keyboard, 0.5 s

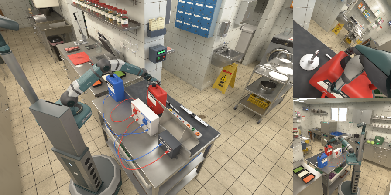R 66 902 1247, 1 100 1, 85 -2 53, 96, tips 15 -17 119, 21 118 117, 4 115 120. Base. Camera 1138, 0 64 77, 100 -1 0

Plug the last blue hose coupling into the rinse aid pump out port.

> a2 r1 s1 thumb 0 5 2 index 0 -3 1 middle 0 -1 0
